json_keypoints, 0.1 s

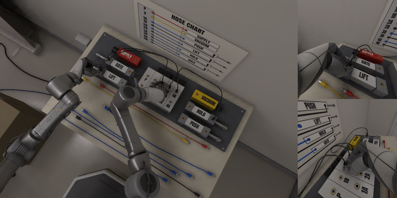R 831 6 74, 66 11 -75, 17 -98 1, 0, tips 17 39 134, 18 61 135, 7 49 68, -11 46 61. L 743 296 67, 43 -51 -75, -77 -64 0, 0, tips 17 -39 134, 17 -61 136, 7 -49 67, -11 -46 60. Base. Camera 529 -104 1087, 20 12 -97, 51 -86 0
{"right": {"points": [752.2, -7.4, 163.3, 829.0, 15.8, 73.5, 832.5, -3.9, 73.6], "thumb": [16.7, 39.3, 134.3], "index": [18.0, 61.3, 135.2], "middle": [7.5, 48.6, 68.1], "ring": [-10.8, 46.3, 60.6]}, "left": {"points": [690.9, 356.6, 156.7, 734.9, 289.1, 67.2, 750.3, 301.9, 67.3], "thumb": [16.7, -39.3, 134.0], "index": [17.2, -61.2, 135.6], "middle": [7.5, -48.7, 67.3], "ring": [-10.8, -46.5, 60.3]}, "base": [0.0, 0.0, 0.000]}

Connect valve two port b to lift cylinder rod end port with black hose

{"right": {"points": [752.9, -7.9, 164.5, 829.5, 15.2, 74.5, 833.0, -4.5, 74.7], "thumb": [21.6, 74.8, 116.4], "index": [24.1, 27.2, 116.1], "middle": [7.5, 48.6, 68.2], "ring": [-10.8, 45.9, 61.0]}, "left": {"points": [692.7, 355.6, 158.7, 736.5, 288.0, 69.1, 751.8, 300.9, 69.2], "thumb": [21.7, -74.3, 117.0], "index": [24.4, -25.5, 115.7], "middle": [7.4, -48.7, 67.2], "ring": [-10.8, -46.5, 61.0]}}
